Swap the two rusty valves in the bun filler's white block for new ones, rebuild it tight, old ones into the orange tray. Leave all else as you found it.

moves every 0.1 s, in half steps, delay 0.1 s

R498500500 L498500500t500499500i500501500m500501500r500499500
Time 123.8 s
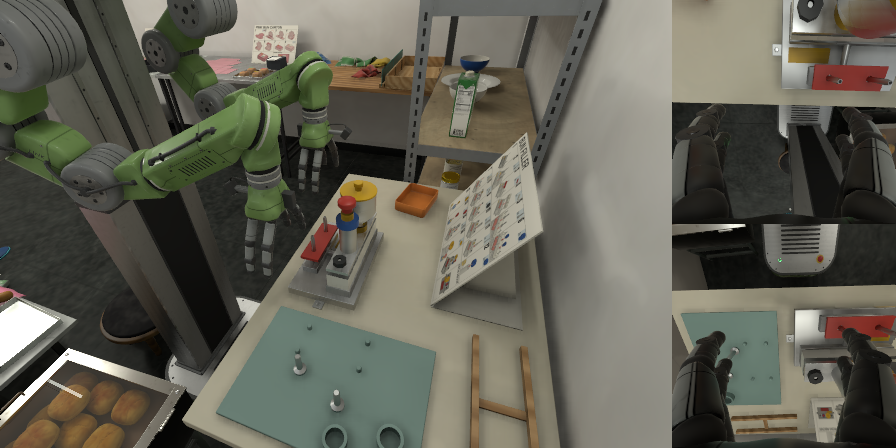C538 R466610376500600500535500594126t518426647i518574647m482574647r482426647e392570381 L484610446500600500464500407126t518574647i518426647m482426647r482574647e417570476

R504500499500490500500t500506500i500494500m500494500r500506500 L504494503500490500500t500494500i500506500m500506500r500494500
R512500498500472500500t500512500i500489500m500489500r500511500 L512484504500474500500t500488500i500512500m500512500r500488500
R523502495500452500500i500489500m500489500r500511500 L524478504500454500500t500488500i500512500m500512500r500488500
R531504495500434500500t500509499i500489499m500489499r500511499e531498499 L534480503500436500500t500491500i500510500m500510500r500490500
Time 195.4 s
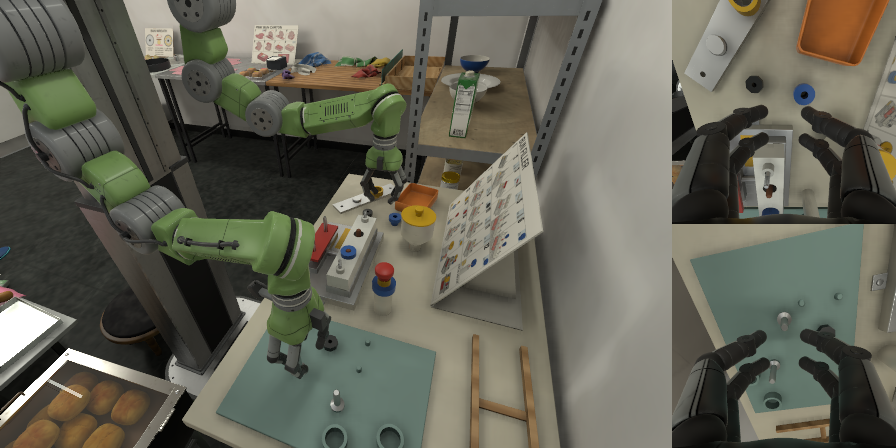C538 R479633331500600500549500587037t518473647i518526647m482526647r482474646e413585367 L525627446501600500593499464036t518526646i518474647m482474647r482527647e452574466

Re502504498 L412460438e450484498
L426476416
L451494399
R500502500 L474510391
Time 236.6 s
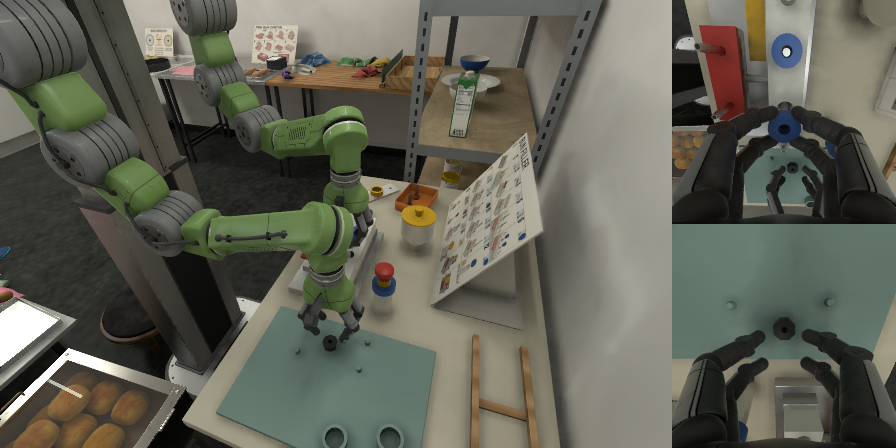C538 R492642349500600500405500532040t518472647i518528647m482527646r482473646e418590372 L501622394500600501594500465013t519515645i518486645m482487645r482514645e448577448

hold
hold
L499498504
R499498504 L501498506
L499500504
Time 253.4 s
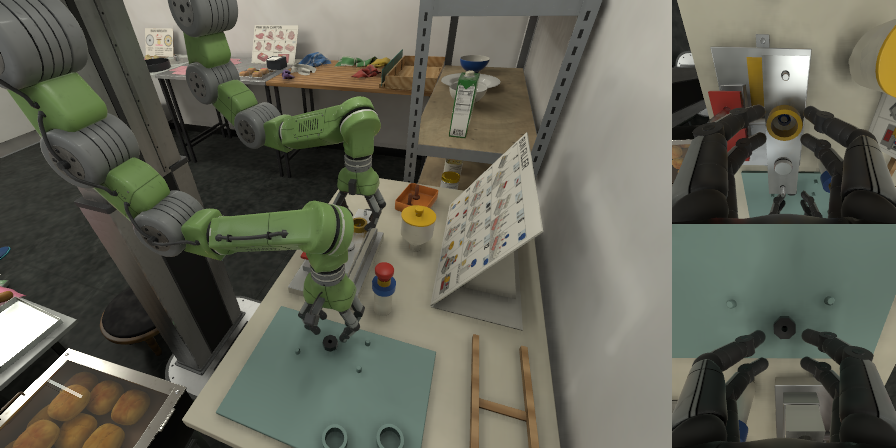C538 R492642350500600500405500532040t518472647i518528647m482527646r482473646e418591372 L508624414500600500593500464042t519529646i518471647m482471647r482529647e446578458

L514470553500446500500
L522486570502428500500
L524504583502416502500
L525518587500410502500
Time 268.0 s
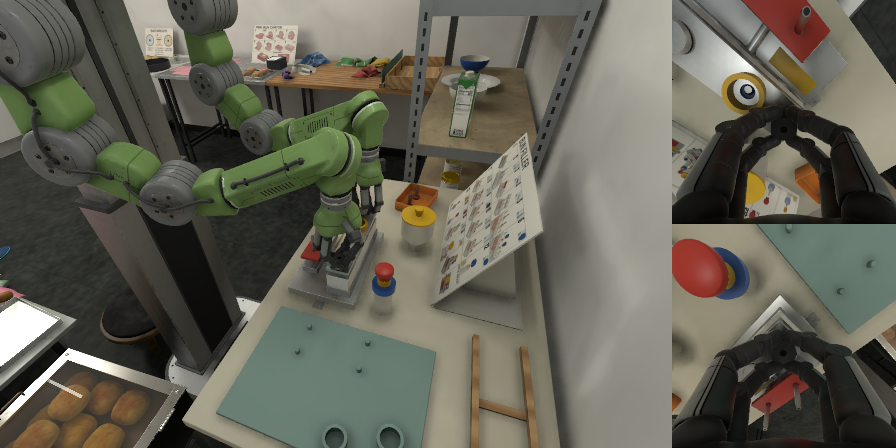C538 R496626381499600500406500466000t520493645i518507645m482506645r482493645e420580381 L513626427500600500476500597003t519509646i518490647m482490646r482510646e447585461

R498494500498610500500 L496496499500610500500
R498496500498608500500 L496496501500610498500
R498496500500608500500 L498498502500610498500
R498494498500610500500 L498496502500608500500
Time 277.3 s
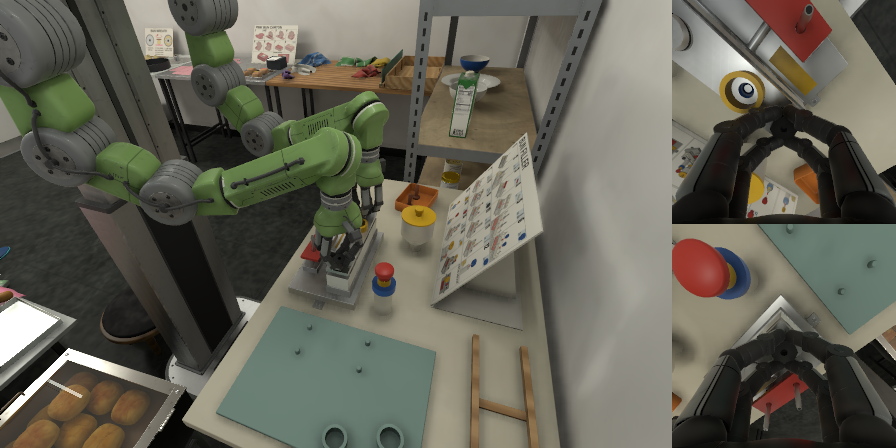C538 R496626381500600500403500475000t520495646i518509646m482506646r482494646e420580381 L514627427500600500485500599000t520506645i518491646m482495645r482506644e447586461

R496496499498610500500 L494496501500610500500
R496496499498608500500 L496496501500610500500
R496496499500608500500 L496496501500610500500
R496498499500610500500 L496496501500612500500
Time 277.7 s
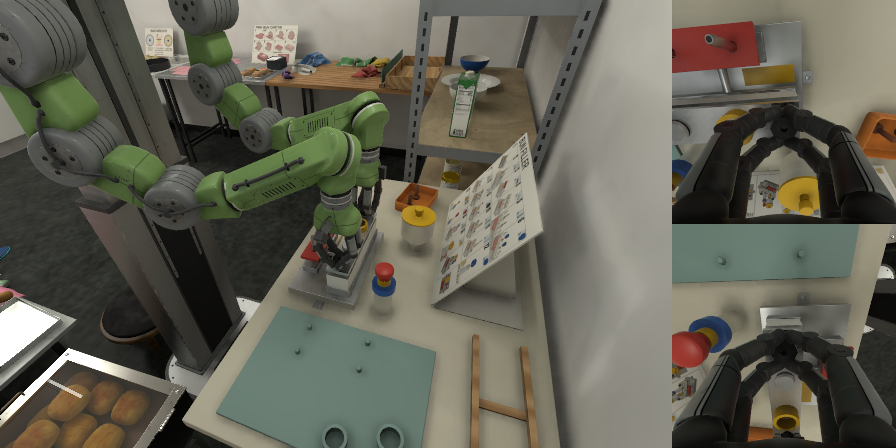C538 R496626381500600500416500554000t520495646i518509646m482506646r482494646e421583381 L514627427500600500563500578000t520506645i518491646m482495645r482506644e447583461

R496496499500610500500 L496496501500610500500
R496496499500610500500 L496496501500610498500
R496496499500610500500 L495496503500610498500
R496496499500610500500 L495496503500612500500
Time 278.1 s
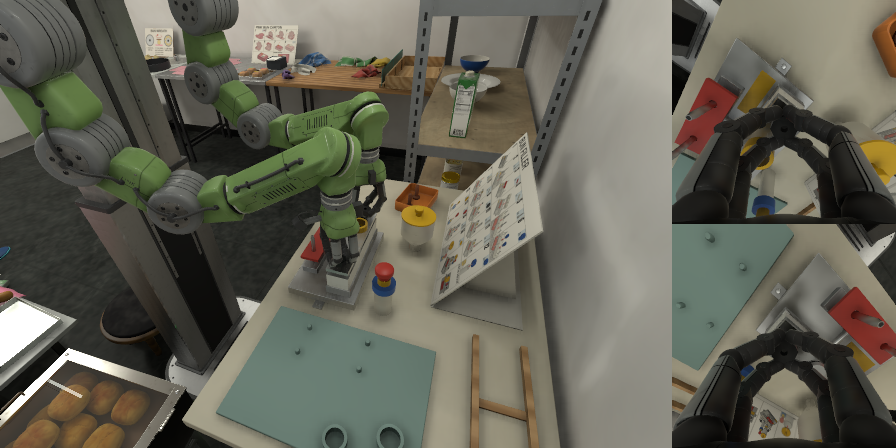C538 R496626381500600500473500596000t520495646i518509646m482506646r482494646e421585381 L513627427500600500599500517000t520506645i518491645m482496645r482506644e446581462

R496496499500610500500 L498496502500610500500
R496496501500610500500 L498496502500610500500
R496496501500608500500 L498496502500610500500
R496496501500608500500 L498496502498608500500
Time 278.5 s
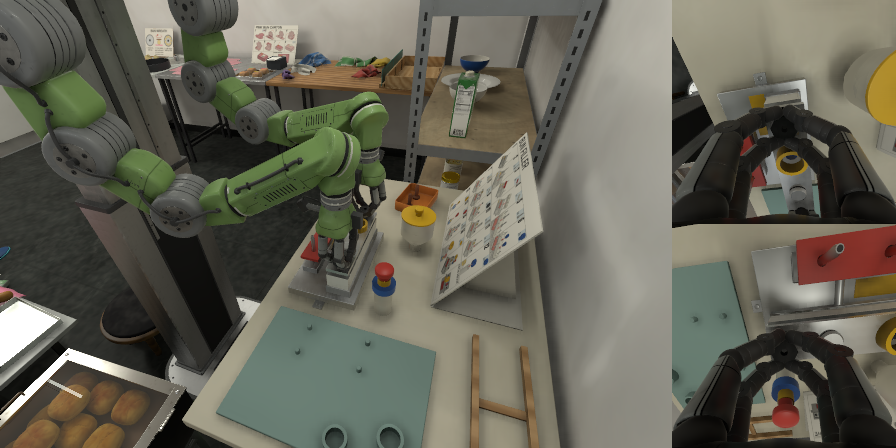C538 R496626381500600500553500585000t520495646i518509646m482507646r482494646e422587381 L513627427499600501579501439000t520506645i518491645m482496645r482506644e446578462

R498496502500610500500 L498496502498608500500
R498496502500610500500 L498496502500610498500
R498496502500610500500 L498496500500610498500
R498496502500608500500 L498496500500610500500
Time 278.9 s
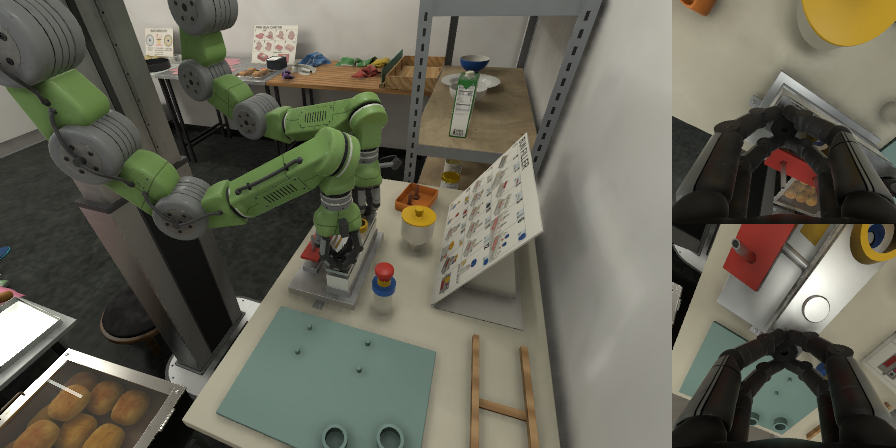C538 R496626381500600500598500519000t520495646i518509646m482506646r482494646e423589381 L513627427500600501509501400000t520506645i518491645m482496645r482506644e445574462

R498496502500608500500 L498496500500610502500
R498496502500610500500e504504499 L498496500500610502500e500460500
R498496500500610500500 L498494500498608500500
R498496502500584498500 L498494500498584500500
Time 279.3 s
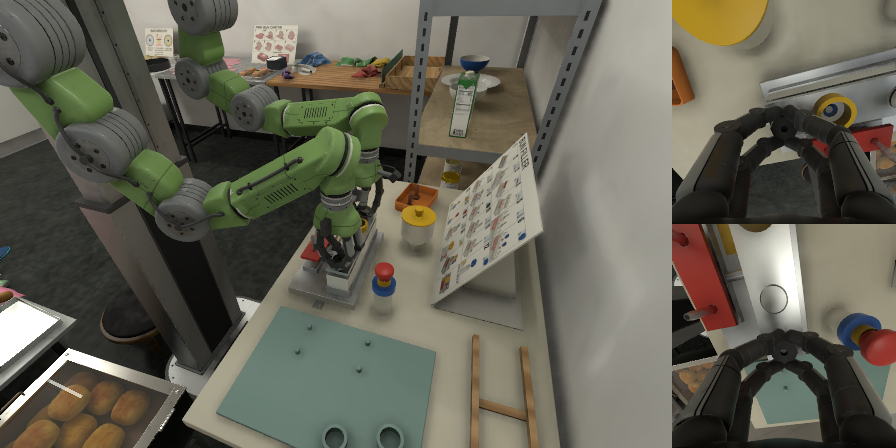C538 R496626381499600500581500441000t520495646i518509646m482506646r482494646e423590381 L513627427500600501433500426000t520506645i518491646m482496645r482506644e445569462

R498496500500540498500 L496496499500540500500
R498496500500512500500 L496494499500512500500
hold
Rt499511494i500484492m500482491r500517491
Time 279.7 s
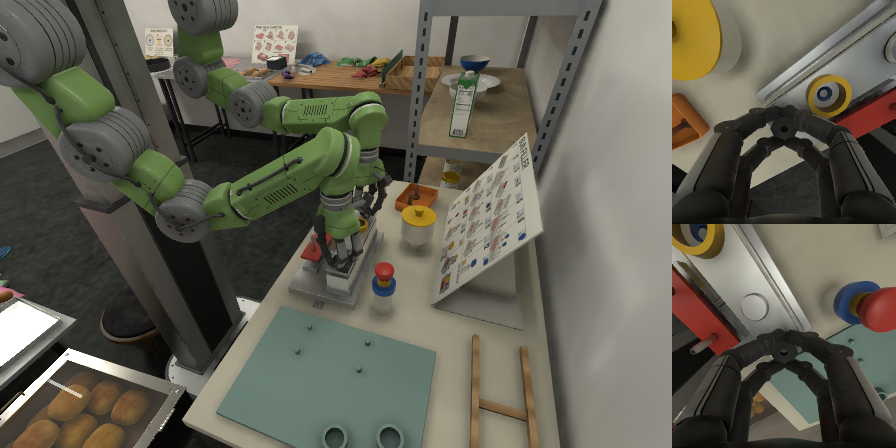C538 R496626381500600500560500420000t520495646i518509646m482506646r482494646e423590381 L513627427500600500414500448000t520506645i518491646m482496645r482506644e444567463

Rt499509495i500486493m500485492r500515492 L496496499500498500500t499492496i500516493m500513493r500487494
R498496500500496500500t499500498i500495497m500496496r500504497 L496496499500496500500t499501499i500506497m500502497r500497498
R498496500500490500500t499490500i500506500m500508500r500491500 L496494499500490500500t499510501i500494500m500490501r500509501
R498496502500482498500t499486501i500510501m500513501r500488501 L496496499500482500500t499513502i500490501m500485502r500513502
R498496502500456498500t498486501i500511501m500514501r500487500 L496496499500456500500t498513502i500489501m500485502r500514502
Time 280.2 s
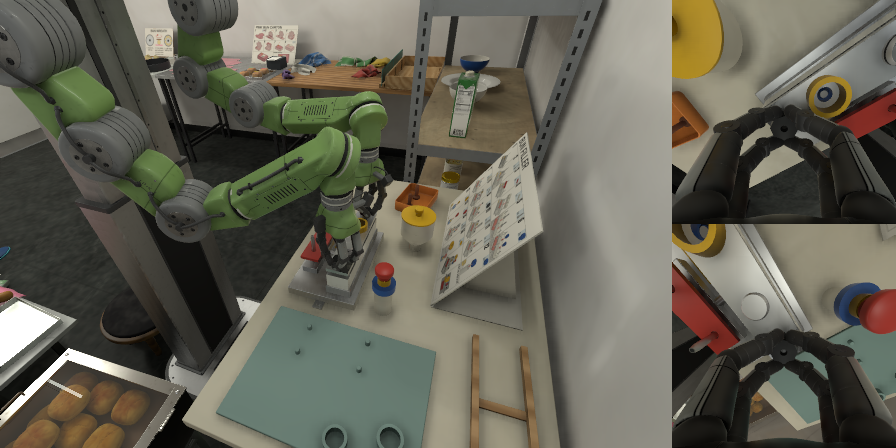C538 R496626381500600500564500423005t520490645i518511645m482509645r482490646e423590381 L513627427500600500417500444007t520511645i518488646m482492645r482509645e444567463

R496498501500422500500t499491501i500509502m500512501r500489501 L498498500500422500500i500491501m500487501r500512502
R498500500500400500500t499498500i500503500m500505500r500496500 L498500502500400500500t499502500i500496500m500495500r500505501
R498500500500394500500t500501500m500501500 L500500502502394500500i500499500m500500499r500501500
R498500500500392500500i500499500m500498500r500502500 L498500500502392500500i500502500m500502500r500498500
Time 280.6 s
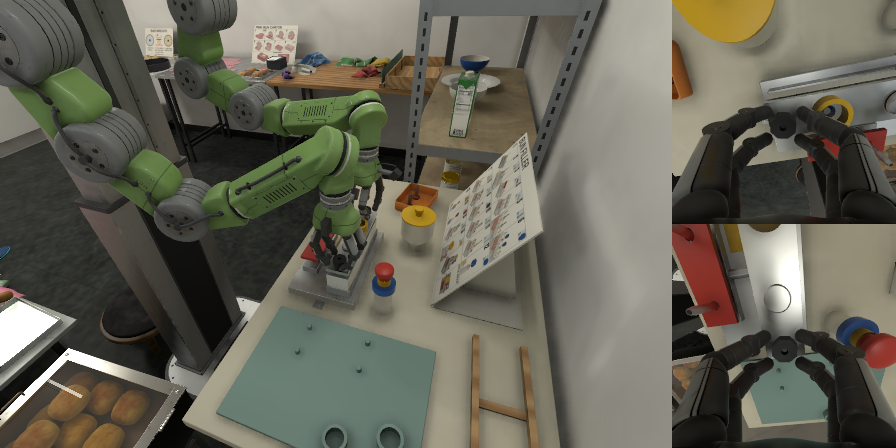C538 R496626381500600500593500464026t518479647i518521647m482522647r482479647e423590381 L513626427500600500454500411026t518521647i518479647m482478647r482522647e445569462

R498498500500392500500 L498498498500392500500m500502500
R498498500500392500500 L496498499500392500500
R496498499500394500500 L498498502500394500500
R498498500500394500500 L498500500500394498500
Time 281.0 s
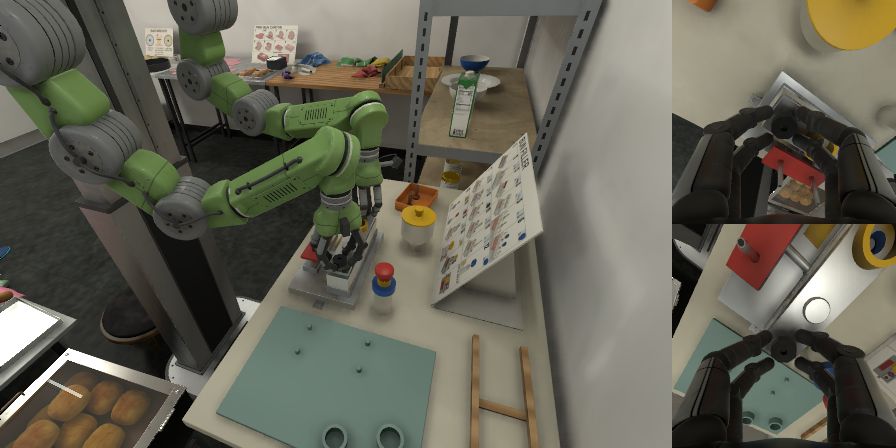C538 R496626381500600500590500543024t518480647i518520647m482520647r482480647e423588381 L513626427500600500533500406024t518520647i518480647m482480646r482518646e445573462

R498500500500394500500 L498500500500392500500
R498498500500394500500 L498498500500392500500
R498498502500392500500 L498498500502394500500
R498498502500392500500 L498500500500394500500
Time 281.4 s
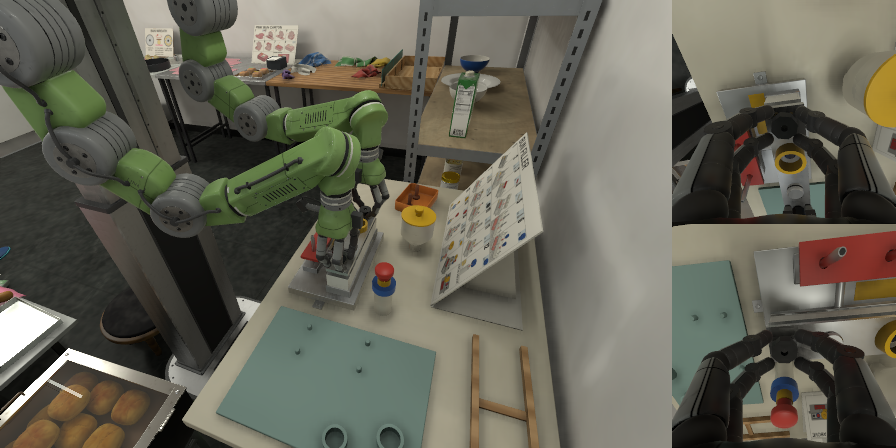C538 R496626381500600500522500597024t518480647i518520647m482520647r482480647e422586381 L513626427500600500595500468023t518520647i518481647m482480646r482519647e446577462

R496500499500394500500 L498498502500394500500
R498498500500394498500 L498498502500392500500
R498498500500392498500 L498498500500392500500
R498498500500392500500 L498500500500394500500
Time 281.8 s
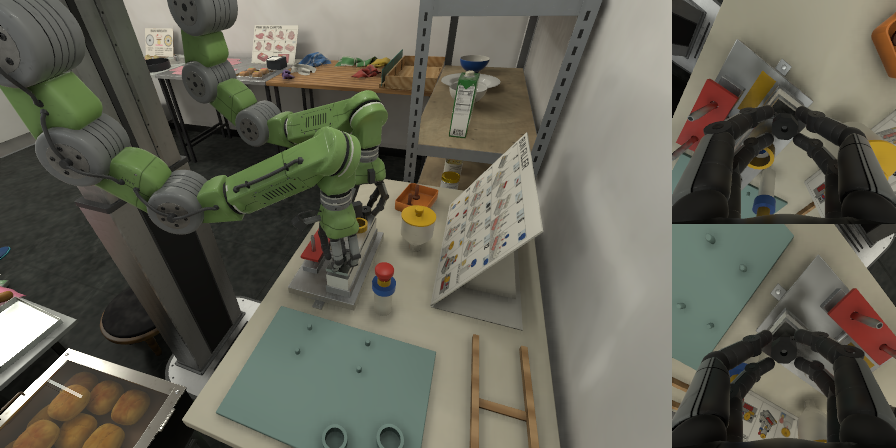C538 R496626381500600500454500589024t518480647i518520647m482520647r482480647e422585381 L513626427500600500593500537023t518520647i518481647m482480646r482519647e446580462

R498498500500394500500 L498498500500394500500
R498500500500392500500 L498500500500392500500
R498500500500392500500 L498498500500392500500
R498498502500394500500 L498498500500392500500
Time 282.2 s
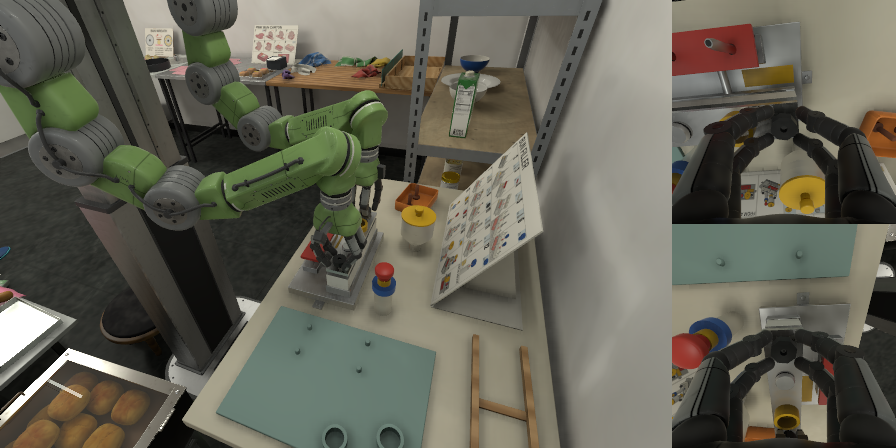C538 R496626381500600500404500527024t518480647i518520647m482520647r482480647e421582381 L513626427500600500537500593023t518520647i518481647m482481646r482519647e447583461

R498498502500394498500 L498498500500394500500
R498498500500392498500 L498500500500394500500
R498498500500394500500 L498500500500394500500
R496498499500394500500 L498498500500392500500i500499500
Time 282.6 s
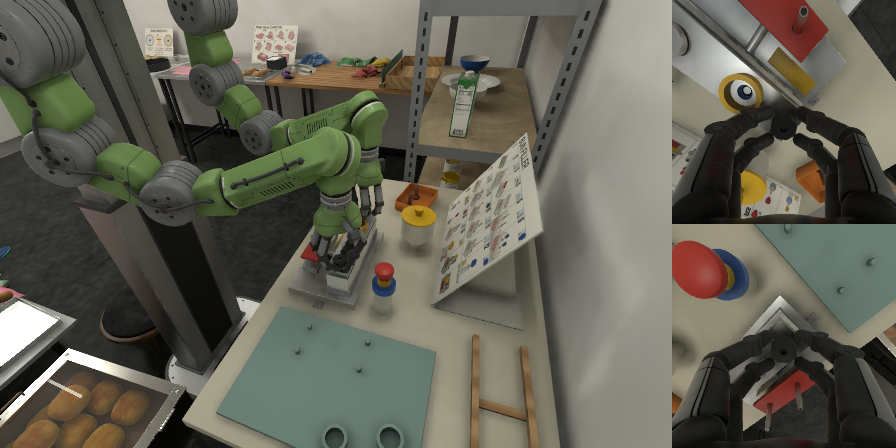C538 R496626381500600500414500449024t518480647i518520647m482520647r482480647e420579381 L513626427500600500459500591023t518520647i518482646m482481646r482519647e447586461

R498498500500392500500 L498498500500394500500
R498500500500392500500 L498498502500394500500
R498500502500394500500 L498498502500392500500
R498498500500394500500 L498498500500392500500
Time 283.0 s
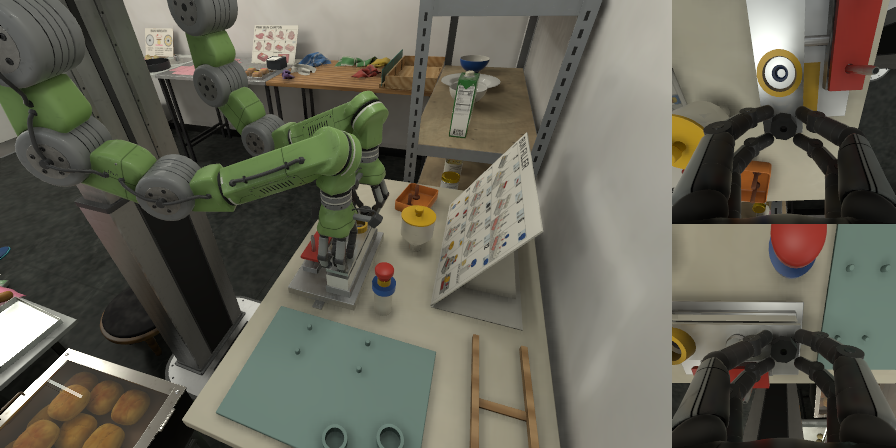C538 R496626381500600500477500403024t518480647i518520647m482520647r482480647e420576381 L513626427500600500406500533023t518520647i518481646m482481646r482519647e448588461

R498498500502392500500 L498498500500392500500
R498498500502416500500 L498498500500418500500
R498498500500460500500 L498500500500460500500
hold
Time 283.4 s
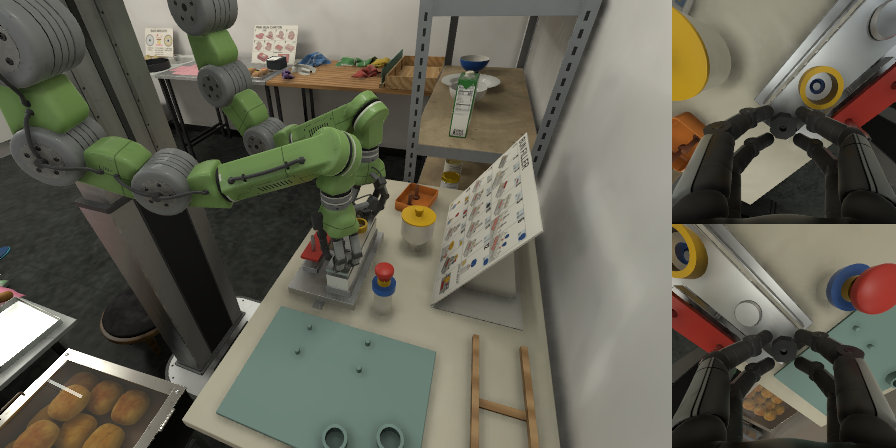C538 R496626381500600500549500413024t518480647i518520647m482520647r482480647e420573381 L513626427500600500408500461023t518520647i518481646m482481646r482519647e449590460

L498498502
hold
hold
R498500502t500505500i500494500m500495500r500505500 Lt500495500i500505500m500505500r500495500
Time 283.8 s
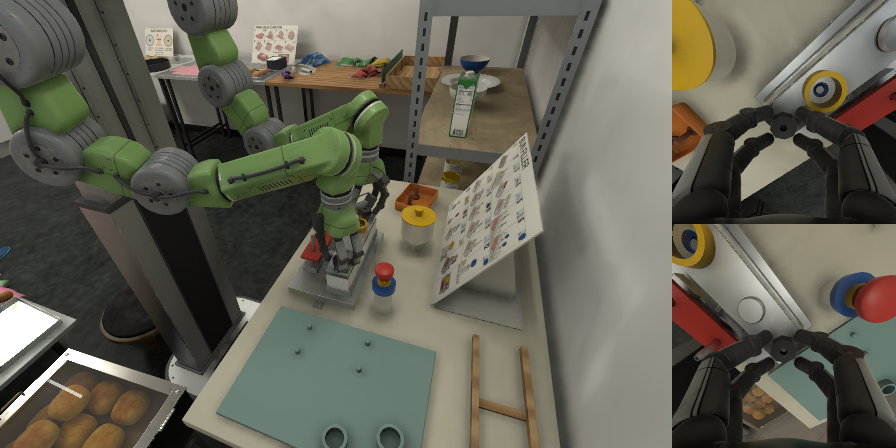C538 R496626381500600500552500415024t518480647i518520647m482520647r482480647e420573381 L513626427500600500410500456023t518520647i518481646m482481646r482519647e449590460

L498500500
Rt500505500m500495500r500505500 Lt500495500r500495500
Rt500505500i500494500m500495500r500505500 Lt500495500i500505500m500505500r500494500
Rt500505500i500494500m500495500r500505500 Lt500495500i500505500m500505500r500495500
